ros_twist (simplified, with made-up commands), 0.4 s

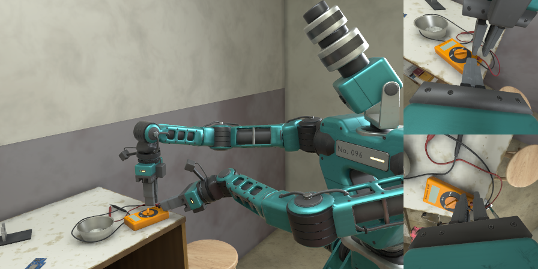R 533 -357 43, 3 -2 -100, -58 -81 0, 16. L 502 -307 40, 72 -58 -38, -63 -78 0, 0. Camera 717 588 439, -35 -91 -21, -93 36 -6

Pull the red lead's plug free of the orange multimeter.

right_twist: {linear: {x: -0.014, y: 0.010, z: -0.020}, angular: {x: 0.04, y: 0.04, z: 0.00}}
right_gripper: {position: 0.016}
left_twist: {linear: {x: 0.000, y: 0.000, z: 0.000}, angular: {x: 0.00, y: 0.00, z: 0.00}}
left_gripper: {position: 0.000}
